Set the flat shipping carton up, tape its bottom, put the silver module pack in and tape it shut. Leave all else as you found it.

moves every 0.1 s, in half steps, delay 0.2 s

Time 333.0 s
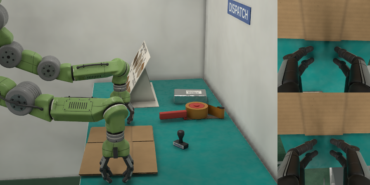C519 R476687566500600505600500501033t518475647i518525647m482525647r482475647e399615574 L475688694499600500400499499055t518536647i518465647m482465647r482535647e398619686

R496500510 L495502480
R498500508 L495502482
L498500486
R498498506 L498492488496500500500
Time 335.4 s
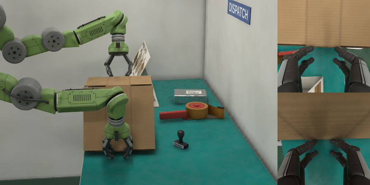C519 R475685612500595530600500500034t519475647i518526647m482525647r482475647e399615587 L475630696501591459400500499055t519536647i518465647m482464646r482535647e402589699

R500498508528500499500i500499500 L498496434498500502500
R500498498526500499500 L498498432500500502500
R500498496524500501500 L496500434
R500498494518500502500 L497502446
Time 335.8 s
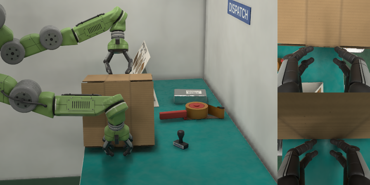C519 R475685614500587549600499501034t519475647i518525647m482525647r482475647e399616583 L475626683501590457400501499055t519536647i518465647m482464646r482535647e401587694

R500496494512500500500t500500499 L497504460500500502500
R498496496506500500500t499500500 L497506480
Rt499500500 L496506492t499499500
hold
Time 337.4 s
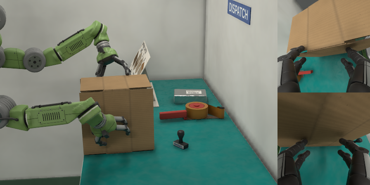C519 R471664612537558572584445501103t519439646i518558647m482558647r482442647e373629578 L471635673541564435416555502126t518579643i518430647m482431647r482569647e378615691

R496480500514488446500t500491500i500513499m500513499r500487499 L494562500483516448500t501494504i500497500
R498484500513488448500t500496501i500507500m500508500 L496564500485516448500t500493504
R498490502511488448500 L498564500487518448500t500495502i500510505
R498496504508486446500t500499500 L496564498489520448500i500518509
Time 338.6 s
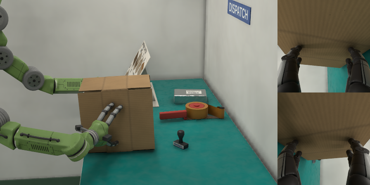C519 R471656615547506588514401499126t518424645i518574646m482574647r482426646e368637577 L472658672547505412486599499126t518574647i518431649m482426647r482574647e375633696

R499432524 Li500502500
R501430528t500503501 Li500501500
R499432532t500503501 Li500499500
R497436534i500497502 L500498492502500500500i500498500
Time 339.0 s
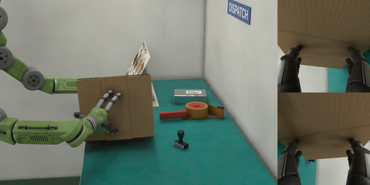C519 R471642618547506588514401500126t518426647i518576646m482574647r482426646e366636578 L471658672547506412486599499126t518575646i518432649m482426647r482574647e375633696

R497444532i500496502 Lt501499501i500497499
R499456526i500495503 Lt501499501i500496499
R498472516i500495502 Lt501499501i500496499
R498488506t501502501 Li500496498
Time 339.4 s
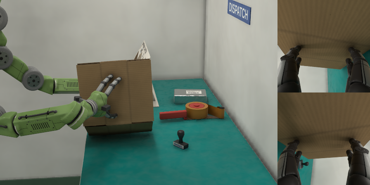C519 R471630624547507588514401500126t518426647i518575646m482574647r482426646e366635579 L472658672547506412486599499126t519574647i518430648m482426647r482574647e375633695

Lt500499500
Li500498499
Ri500500499 Li500498499
Rt500502500i500502499
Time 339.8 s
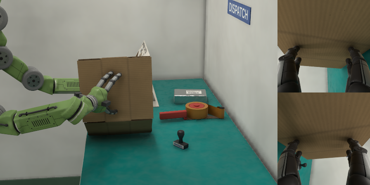C519 R471629625547507588514401500126t519426647i518572648m482574647r482426646e366635580 L472658672547506412486599500126t519574647i518426647m482426647r482574647e375633695

hold
Rt500501500
Lt499500500
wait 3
Li500501501
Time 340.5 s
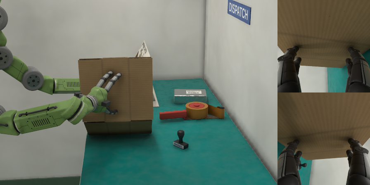C519 R471629625547507588514401500126t518426646i518574647m482574647r482426646e366635580 L472658672547506412486599500126t518574647i518425647m482426647r482574647e375633695

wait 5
R498502498
R498510492 Li500502501
R498524484
R497536478 Li500502500
R497546476 Lt501500500
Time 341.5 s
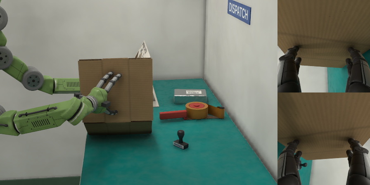C519 R471631624547507588514401500126t518426647i518574647m482574647r482426646e366635579 L472658672547506412486599500126t518574647i518425647m482426647r482574647e375633695

R497552478
R497556482
R498560486t501500500
R498562492
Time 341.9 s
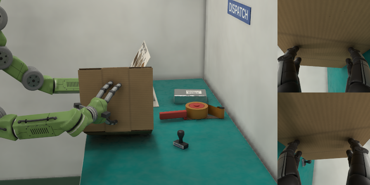C519 R471640618546507588514401501126t518427647i518574647m482574647r482426646e366636578 L472658672547506412486599500126t518574647i518425646m482426647r482574647e375633695

R498560496t501500500 Li500503502
R498550500
R498536504 Li500504502
R498520506t502501501
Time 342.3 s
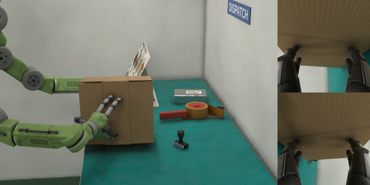C519 R471653615546507588514401500126t518426646i518575646m482574647r482426646e368637577 L472658672547507412486599500126t518574647i518425646m482426647r482574647e375633696

Li500505502
hold
Lt501499500
Rt501503501i500499500
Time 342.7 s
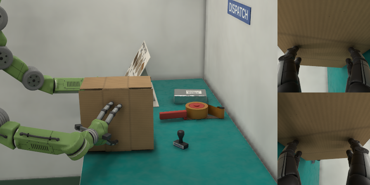C519 R471657615546506588513401500126t518425646i518574647m482574647r482426646e368637577 L472658672547506412486599500126t518575646i518425646m482426647r482574647e375633696

R498498506500502504500 L498494494500500504500i500506502
R498494506500502508500 L498484494500498508500
R498472506500504516500t501503501 L498464494500496516500t501498501
R500450506499506524500t501503501i500498501 L498448494503496524500
R500440506499506530500 L500438494503494530500t501496502
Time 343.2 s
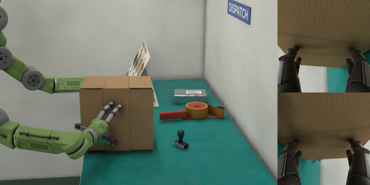C519 R471656615547509588518402500126t519425646i518575646m482574647r482426646e367637577 L472656672547508412482598500126t518576645i518426647m482426647r482574647e374633695

R502440506499506534500t500503501 L502440494503492534500t501496502
R506448506497506536500i500497502 L504448494503492538500t501495502
R508458508495506538500t500504501i500497502 L506458496503492538500
R510466508495504538500i500496502 L508466496503492538500t501494502
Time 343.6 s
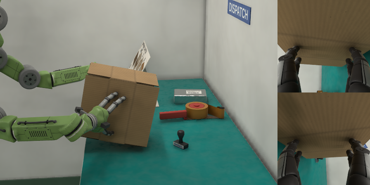C519 R472644615547521586540409500126t519425646i518575646m482574647r482426646e367634577 L472644673548521415460592500126t518576646i518426647m482426647r482574647e372629694

R510472508495504536500 L508472496503494538500
R512474508495504536500 L508474496505494538500t501494502
R512478508495504536500 L510478496505494538500
R512482508493504538500i500495502 L512482496505494538500
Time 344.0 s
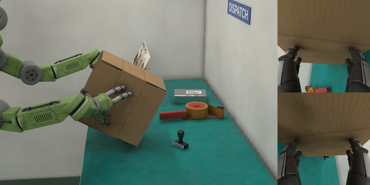C519 R474638615542536583564423501126t518426646i518575646m482574647r482426646e374628577 L474638673544536418435576499126t518575646i518425646m482426647r482574647e376624695

R514488508493504538500 L512488496507494538500
R514492508493504536500t502504502i500495501 L512492496507494538500
R514496510493502536500 L512496496507494538500t501495502
R514500508491502538500i500495501 L512500496507494538500
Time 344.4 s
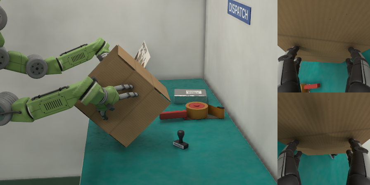C519 R477636616532550580583445501126t518425646i518575647m482574647r482426646e384621577 L476636674535551422417555499126t518574646i518425646m482426647r482574647e384616696

R514504508491502538500 L512506494505496536500i500506503
R514512510491502536500t502505502i500495502 L512512496505496536500
R512518510491500536500t502505502 L512516496507496538500i500506502
R512526508491500538500t502506502 L510524494507498538500
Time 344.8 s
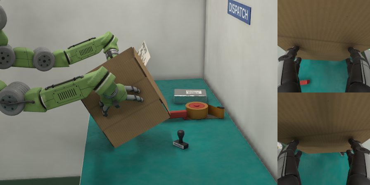C519 R480637616517562576595470503126t518425646i518574646m482574647r482426646e395611577 L479638675522562425405530497126t518574647i518425647m482426647r482574647e394608698

R512534508491502536500 L510534494507498538500t502496501
R510544508491502534500 L510544494507498536500i500507502
R506550508491500532500i500494503 L508548492507500532500
R504540506493500524500 L504540492505500524500
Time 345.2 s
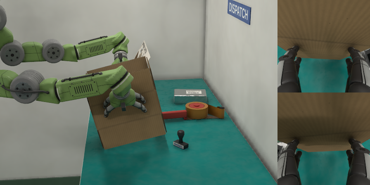C519 R483644616499569572600497504126t519426647i518574646m482574647r482426646e408601577 L481644675504569428400502497126t518573647i518426646m482426647r482574647e406600699

R500526506494500514500 L500526492504500514500
R494514506496500506500t501504501 L498512492502498506500
Rt500503501i500493502 L494504490
R492504506t500502501 Lt501496501i500505502
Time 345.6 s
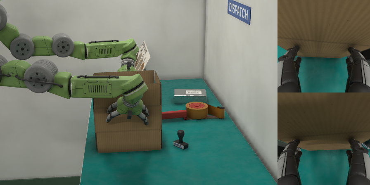C519 R485652616487571569599514504126t519428647i518575647m482574647r482426646e416595578 L482652676492571430401486497126t519574647i518427646m482426647r482574647e412596700

L498502490502500500500t501497501i500504502
Rt501501500
R496502506500500500500
Rt501501500 Li500503502
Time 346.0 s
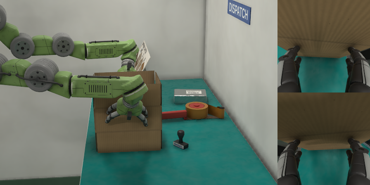C519 R484652616487571569599514504126t519428647i518573647m482574647r482426646e415595578 L482652676492571430401486497126t519573647i518428647m482426647r482574647e413596699

Lt501498501i500503501
R494500506t500501501i500496502 L496500492i500502501
R494496498i500496501 L496498500
R494490486t500503500m500497500r500504500 L496492510t500496501i500503500m500503500r500497500e502502506
R493478468500502500500t500508499i500493499m500491500r500509500 L497484526500498500500t499492500i500507499m500508500r500491500e504498514
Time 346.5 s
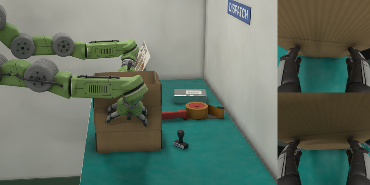C519 R484652616488571569599514504126t518427647i518571648m482574647r482426646e415595578 L482652676492571430401486497126t519572647i518428648m482426647r482574647e412596700

R489466456500504498500t500510499i500491498m500489499r500513500 L497476536498494500500t499490499i500508498m500511499r500488499
R479448453500508494500t500510499i500492498m500489499r500512500e494496488 L501472540498490502500t500492499i500508499m500510499r500490499e505488524
R469434455502512494500t500507500i500490499m500489499r500512500 L503468536498488504500t500496500i500499500m500502500r500498500
R457418463502518492500t500506500i500488500m500488500r500512500 L507458532498484504500t500491502i500518502m500518502r500483502
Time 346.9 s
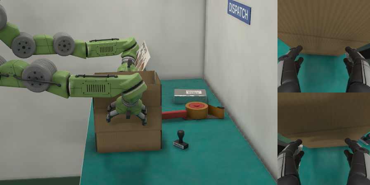C519 R483647609490571569599512501109t518437647i518562647m482564647r482438647e411595574 L482649682494571430401485494110t518563647i518437647m482436647r482563647e412595703

R443410476500524494500t500505500i500487500m500487500r500512500e462504495 L511448526498482504500t500504500i500502500m500503500r500498500e502482516
R432406500500528496500t500506500i500487500m500487500r500512500 L515436520502484502500t500501499i500501499m500501499r500499499
R425410524498532496500t500507500i500488500m500487500r500512500 L518428507506486502500t500500499i500501499m500502499r500498499
R423420548498532500500t500508500i500488500m500487500r500512500 L518426493510488500500t500484501i500522500m500523500r500477500e510478490
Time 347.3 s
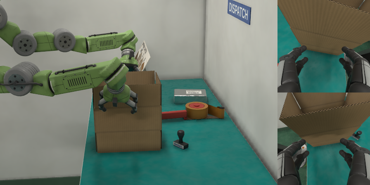C519 R475629603505572569599507486087t518445647i518548646m482549646r482452646e393598573 L485639689500570428403482482098t519560648i518445648m482446648r482555648e412590707

R426430564496532504500t500509500i500488500m500488500r500512500 L520426483514492498500t500498500i500501500m500501500r500499500
R428444576494534506500t500510500i500488500m500488500r500512500 L521432471518498497500t500503499i500492499m500491499r500509499
R432454582494534508500t500509500i500488500m500488500r500512500 L523436463520500495500
R438468582494532508500t500511500i500488500m500488500r500512500 L523446457520502493500
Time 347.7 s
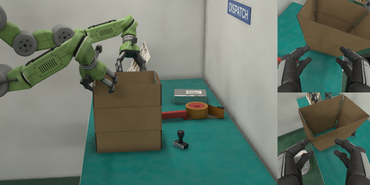C519 R459613614523574563592505460062t518455647i518534646m482534646r482466647e373600581 L490624687506576435405485474085t519553648i518452648m482453648r482547648e414584703

R442478584492532508500t500512500i500488500m500488500r500512500 L525452451522504491500
R445488594486538512500t500512500i500488500m500488500r500512500 L530456439530510489500
R447496602482544514500t500512500i500490500m500490500r500507500 L534464425536514485500
R455508597480550513500t500512500i500495500m500495500r500505500 L540476411541516481500
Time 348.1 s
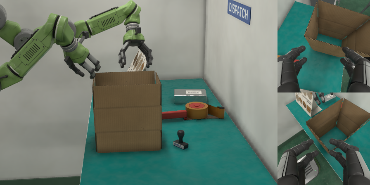C519 R447607631534580550578506438034t518470647i518519647m482520647r482481647e366605589 L496613678508585448404493474100t519558647i518442647m482443646r482558647e418577694

R466518583480548511500t500512500i500497500m500496500r500504500 L541492407543518479500
R480520559484538508500t500505498i500491497m500491497r500509497 L532502423536516483500
R489516534488526506500t500515493i500475488m500475488r500525488 L521506447524512487500
R494508516494512502500t500504500i500501500m500501500r500499500 L509504474512506492500
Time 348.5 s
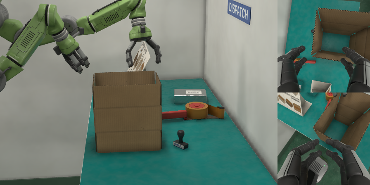C519 R439610650540589524551501414011t518485647i518512647m482512646r482488647e365602600 L505610661514595473401511488100t519558647i518442647m482442646r482558646e423574678

Rt500507498i500495497m500492496r500509496
R496500500t500496502i500509504m500506502r500495502
Rt500499500i500502501m500500501r500500501
Rt500498502i500507503m500505502r500495502
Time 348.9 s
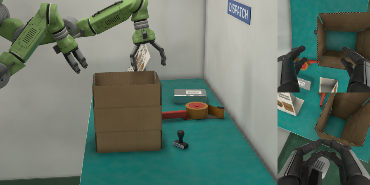C519 R438611653540590517544498410000t518491645i518504643m482506644r482494644e366601602 L508611656517596480402516493100t519558647i518442647m482442646r482558646e423575675

hold
R498498496t500500501m500503501
R498498496
hold
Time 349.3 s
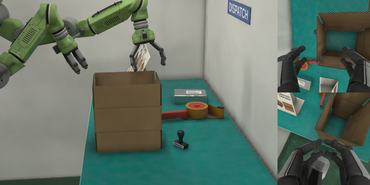C519 R438611653540590517544498410006t518488646i518510646m482511646r482489646e365601602 L508611656518596480402517493100t519558647i518442647m482442646r482558646e423575675

R498500498
hold
L496498498502500500500
R500504500 L500504498
R506512500500502500500e510514506 L506514498e504496498
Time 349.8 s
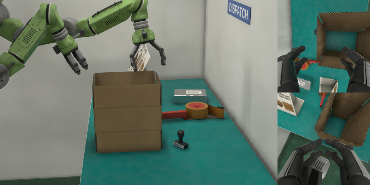C519 R438611653540590517544498410007t518488647i518511646m482511647r482489646e365601602 L508611656518596480402517493100t519558647i518442647m482442646r482558646e423575675

R508528500 L506534498
R504550500 L504560500
R506558500 L496568500
R512552498 L482564499500500500500
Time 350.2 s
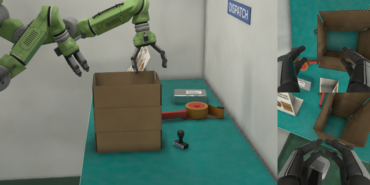C519 R440616653540590517543498410007t518488647i518511646m482511647r482489646e366605602 L509616656517597481402516493100t519558647i518442647m482442646r482558646e424577674

R524532499e502512498 L468542497e480554501
R538512501 L454520497500502502500e476548501
R550502501 L450506497500502506500
R554504500 L452504499500502510500
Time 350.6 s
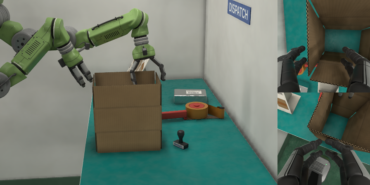C519 R444626653540590517543498410007t518488647i518511646m482511647r482489646e368608602 L505628656517597481402516493100t519558647i518442647m482442646r482558646e419589675

R554510496 L458506499504502512500i500502500m500503501
R550520493 L464508497508502512500m500506501
R544526485i500505502 L472510495510502510500i500505501m500508502
R533530473i500508503 L476510497510500508500m500510502
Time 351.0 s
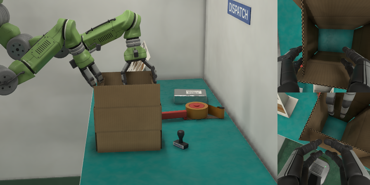C519 R456628653539590517543498410002t518488647i518507645m482511647r482489646e375607604 L496629656511598482401511495103t519558647i518438646m482436645r482558646e415591674

R523532463i500509504 L480508497510500508500t500507500i500499501m500503502r500506500
R517532460i500510504 L482508497508500506500t500512500i500491501m500497503r500512500
R513528460i500509504 L482508497506500504500t500513500i500485500m500491502r500515500
R509526460i500507503m500504502 L478510499506500504500t500509500i500487500m500493502r500510500
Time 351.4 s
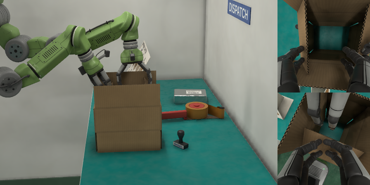C519 R463634648540590517543498410005t518488647i518509646m482509646r482489646e377610602 L492631655507599489400506496109t519562647i518437646m482435646r482561647e414591672

R505524462i500501500m500506502r500501500 L476512499506500506500i500492499m500498501
R505522466i500496498m500505502 L476514499508500506500
R503512472m500504502r500503500 L476522499510500508500i500503501m500508504
R501498480i500497499m500501501 L478526497512500508500i500504502m500510505
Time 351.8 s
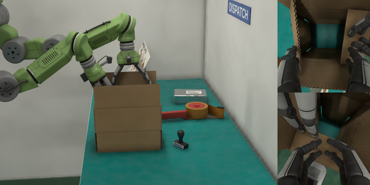C519 R465638640540590517543498410011t518488647i518515648m482511646r482487647e376612598 L487632655506600494400505496126t519574647i518419645m482419644r482574647e411593670

R502468486m500499500r500503500 L482530497510500508500i500506502m500511505
R504432490 L486532500506498506500i500506502m500512504
R508404492500500500500m500502500r500501500 L492530500504498506500i500506502m500511503
R510394492502500502500m500502500r500499500 L494530500i500505501m500510502
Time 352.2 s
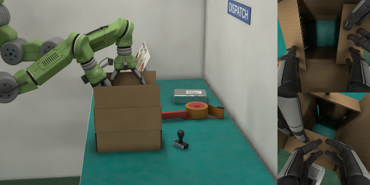C519 R466634636540590517543498410008t518488647i518512647m482510647r482490647e377609598 L484637655503600501400503497126t519574647i518422646m482422646r482574647e409596669

R522406483510502506500 L496524500500500504500i500505501m500508502
R541432469524504513500 L496516500
R561456456537506521500
R576476444547508525500 Lm500504501
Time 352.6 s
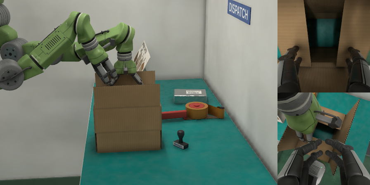C519 R470614633537590522542504409007t518488647i518512647m482512647r482489647e386595597 L484641655501600502400501497126t519573647i518426646m482428647r482574647e409597668

R582488438555510526500 Lt500501499
R590490433557514526500t502507498 Lm500503501
R586496440551514525500t504509498 Lm500502501
R563516454543510519500t501502500 Lt500501500i500502501m500501501
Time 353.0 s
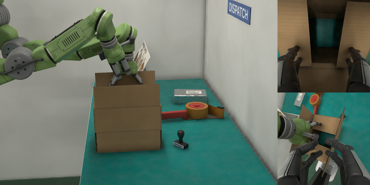C519 R486609622521583551533543416011t517485648i518512647m482512647r482489647e403583584 L484641655496600502400497494126t518574646i518427646m482429647r482574647e411595669

R539540471528508511500
R518564488514506506500t500499500 Li500501501m500500501
R502566508 Lt500501500m500499500
R497550528 L496506502i500501501
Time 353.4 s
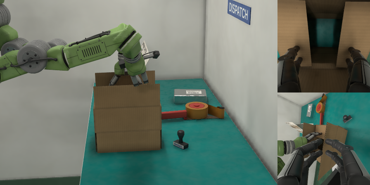C519 R499614614514570571520568429006t518489647i518512647m482512647r482489647e413581576 L483641655500600502400500496126t518574646i518427647m482429648r482574647e409597669

R495528546 L496506508m500499499
R496514556 L496506512m500498499
R496510562 L495506518
R496516562 L495506522i500501500m500497499
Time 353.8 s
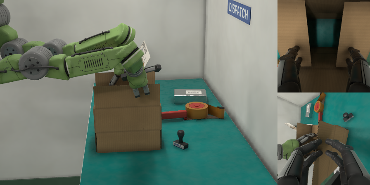C519 R499624620515569571519569430007t518489647i518512647m482512647r482489646e412586580 L483641656500600502400500496126t519574647i518427647m482429648r482574647e409597669

R496524562r500497501 L497508522i500501500
R496530562r500496502 L497508518m500498499
R496536560500500500500 L498506514
R496540556r500493503
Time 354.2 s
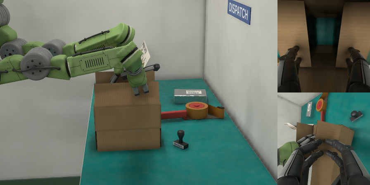C519 R498627632515569571519568430006t518489646i518512647m482512647r482493644e412588586 L483642660500600502400500496126t518574647i518426647m482426647r482574647e409598671

R495546546r500493503 L498506502t500501500
R495550532r500496501 Lm500501500
R495550520r500501500
R494542512m500506503
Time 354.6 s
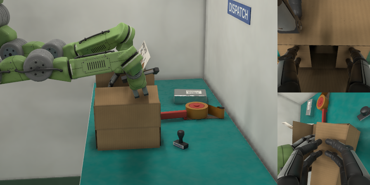C519 R498634642514569571520568430007t518489647i518512647m482508644r482486647e412591590 L483642661500600502400500496126t518575646i518426646m482425646r482574647e409598672

R494532508m500509504 Lt501500500
Rm500511505
Rm500513506
Rm500515506
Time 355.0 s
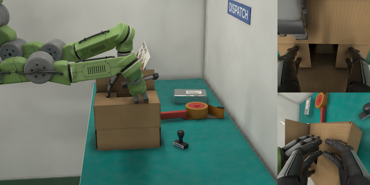C519 R498639643515569571520568429007t518489647i518512647m482503643r482488647e412592591 L483642661500600502400500496126t518574647i518425646m482426646r482574647e409598672

Rm500517506
Rm500518506 L500496500i500503501
Rm500520506 L500478500
Rm500521506 L500448500500500496500t500494500i500507501m500506501r500494500
Rm500522506 L500412504500500488500t500488500i500510500m500512500r500489500
